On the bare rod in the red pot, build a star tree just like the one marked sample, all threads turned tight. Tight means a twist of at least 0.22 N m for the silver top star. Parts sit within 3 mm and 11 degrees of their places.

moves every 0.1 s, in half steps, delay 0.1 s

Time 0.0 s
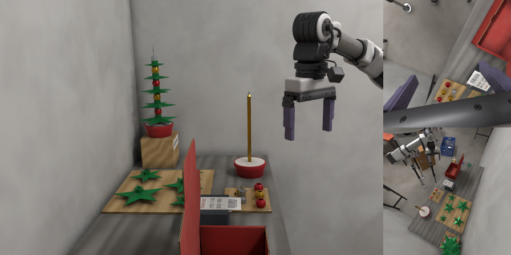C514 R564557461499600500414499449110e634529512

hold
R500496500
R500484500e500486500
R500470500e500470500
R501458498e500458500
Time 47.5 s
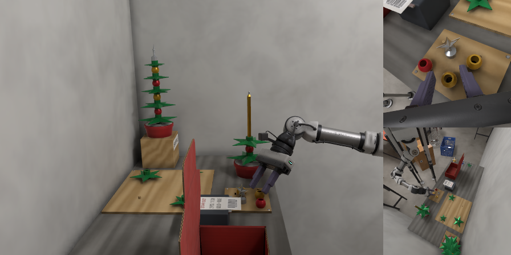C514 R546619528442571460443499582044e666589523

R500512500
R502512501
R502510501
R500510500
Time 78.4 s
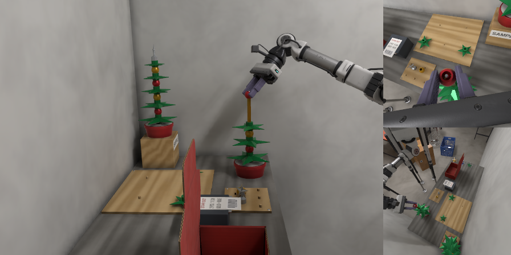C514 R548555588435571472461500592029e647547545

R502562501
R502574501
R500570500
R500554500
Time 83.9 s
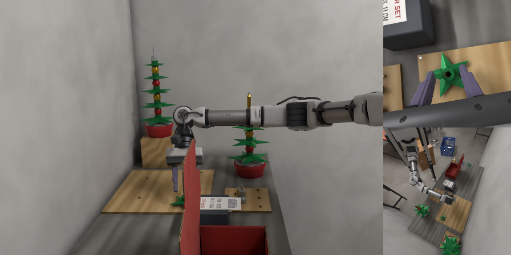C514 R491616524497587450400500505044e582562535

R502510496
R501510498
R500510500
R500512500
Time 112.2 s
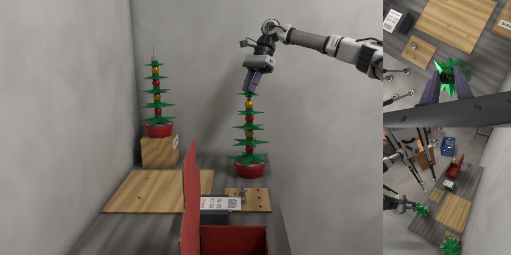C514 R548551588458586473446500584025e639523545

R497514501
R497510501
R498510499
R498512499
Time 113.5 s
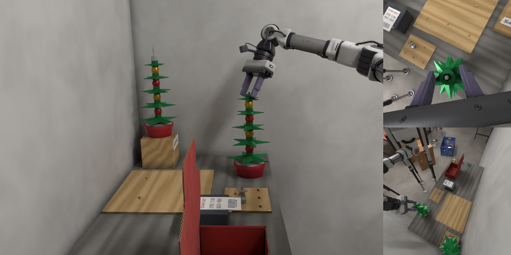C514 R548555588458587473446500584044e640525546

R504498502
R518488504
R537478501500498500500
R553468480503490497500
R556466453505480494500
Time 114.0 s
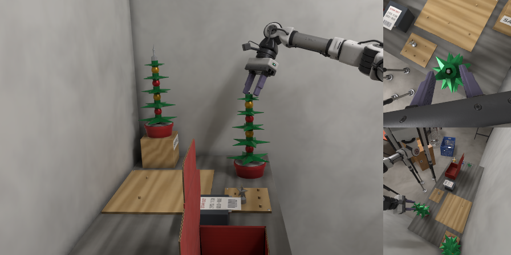C514 R552553588458587472445500584044e642525545

R540480430507474490500e543474482
R515500417507470490500
R494522416509466491500
R482536424509464491500
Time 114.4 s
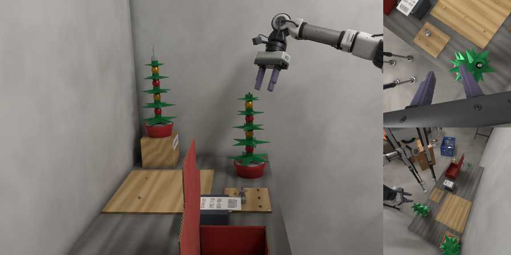C514 R560549575468590471432500573044e651520542

R475544434509464489500
R472546441510466492500
R472550446512466492500
R474552451511466494500
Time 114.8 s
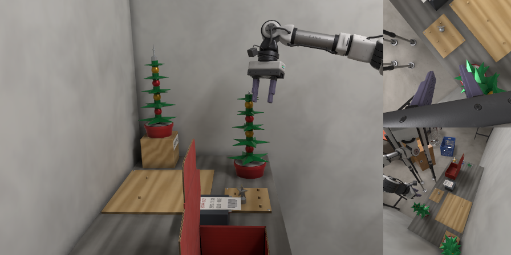C514 R555557560482594471415500553044e648521543

R473552453511466494500
R474552455513466495500
R473554457513464495500
R475556458512466497500
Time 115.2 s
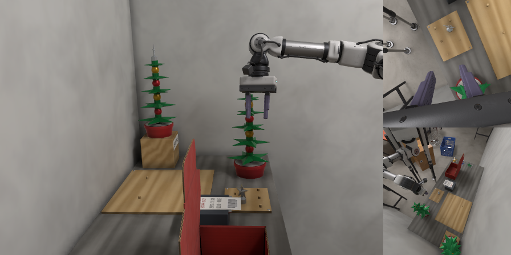C514 R549568550493597477405500530044e642524545

R473558457513466499500
R473560457513466499500
R473564457513466499500
R474568455513466499500
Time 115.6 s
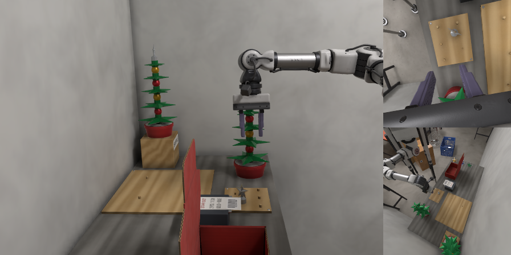C514 R545579542499599485400500508044e635527547

R471572452514466502500
R472574450514468504500
R476572452512472503500
R478564457508478501500
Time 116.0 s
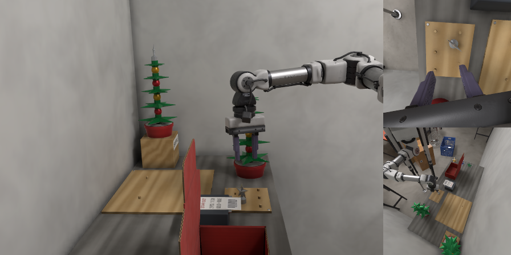C514 R538596531501600496402500480044e627532548

R484548467504488502500
R490530478
R494514489
hold
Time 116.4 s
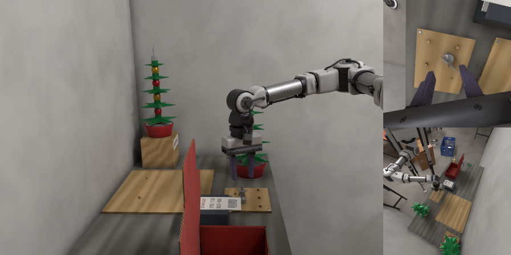C514 R534607524500600500404500470044e621536548

hold
hold
R501514503
R500530504
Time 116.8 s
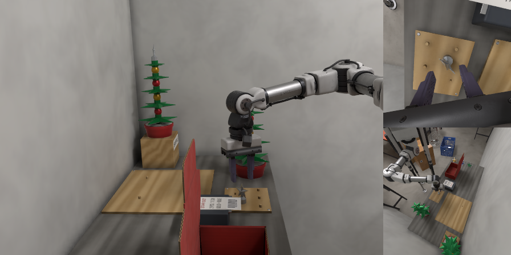C514 R534607523500600500404500470044e621537548

R498540504
R499542502
R499536502
R500526500
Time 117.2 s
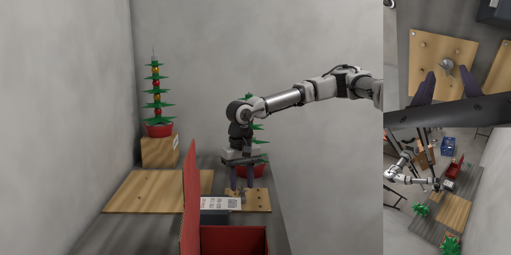C514 R534616524500600500404500471044e620540548

R500512500
R500504500
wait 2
R500502500
R500506500
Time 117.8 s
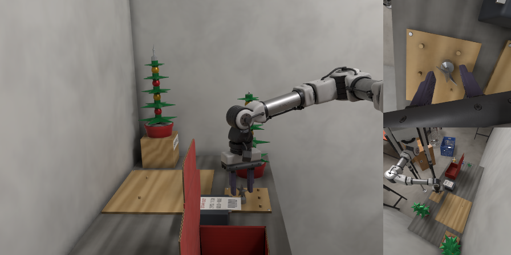C514 R534618524500600500404500471044e620542548

R499510497
R499510497
R500510500
R500510500
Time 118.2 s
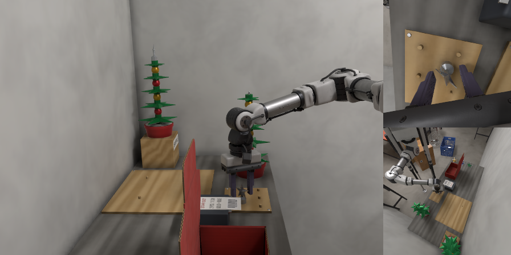C514 R534620523500600500404500470044e619543548

R500510500
R500510500
R500510500
R500510500
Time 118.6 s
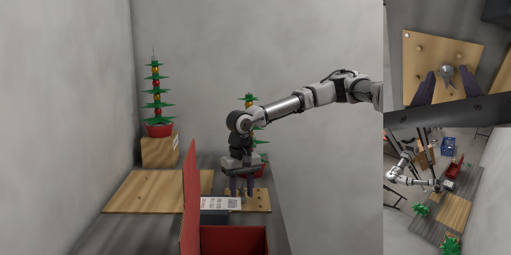C514 R534622524500600500404500470044e619544548

R500510500
R500510500
R500508500
hold
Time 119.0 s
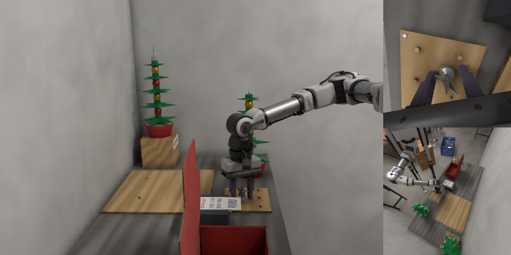C514 R534624523500600500404500470044e619545548

hold
R500498500502500501472
hold
hold
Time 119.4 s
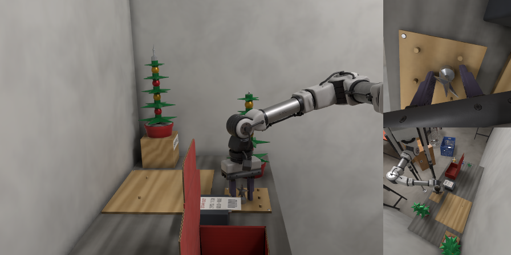C514 R534625523500600500404500470044e619545548

hold
hold
hold
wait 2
R501476503
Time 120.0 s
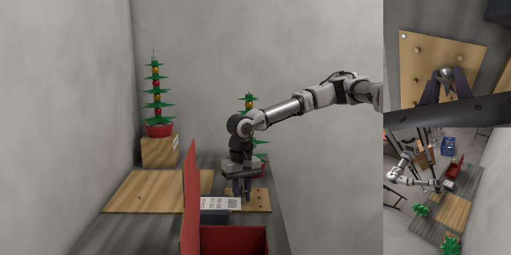C514 R534625523500600501404500470025e619545548

R502448510500504500500
R508422530500516500500
R514408548498530499500
R517404560498544499500
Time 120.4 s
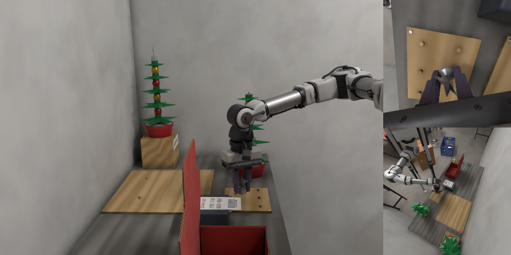C514 R535615526500600501403500475025e621540548

R518406563500556500500
R519410561500560500500
R518416558500562500500
R517420554500562500500
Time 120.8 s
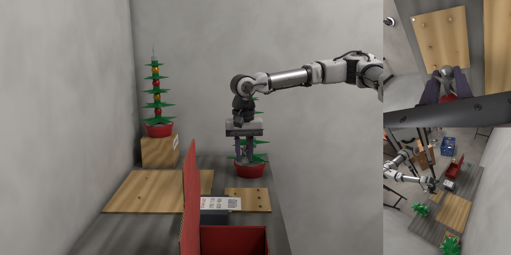C514 R538595539500600500401500513025e629529547

R516422551500560500500
R515422549500560500500
R516424547501562498500
R515424549501562498500
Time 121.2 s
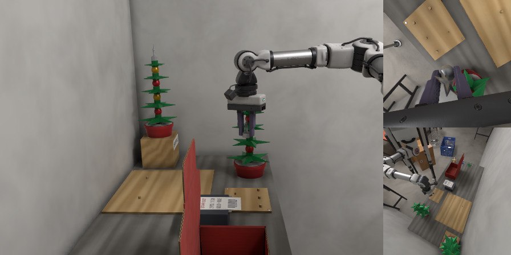C514 R542578550499600500416500555025e633520545

R516424551500560500500
R517422554500560500500
R520424559500560500500
R521426571500560500500
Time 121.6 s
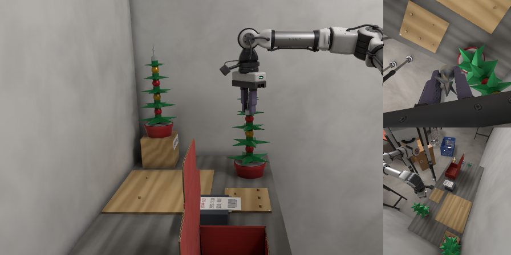C514 R545564560499600500444500583025e635511542

R522432582500560500500
R522450587501552498500
R521468584503540499500
R514488566502522501500
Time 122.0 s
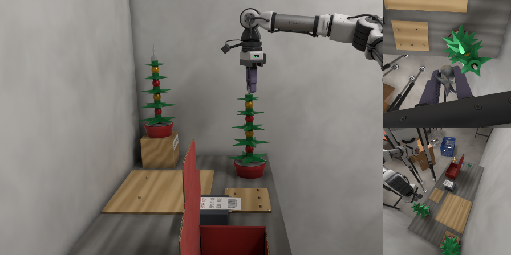C514 R550547578500600499489501599025e632505540

R511500544
R505504522
hold
hold
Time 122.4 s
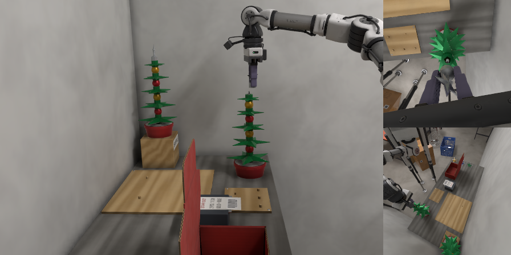C514 R553546588499600500499500600025e629505541

R500500500
hold
R496502500500494500500
R493506501500486500500
R490508502501482498500
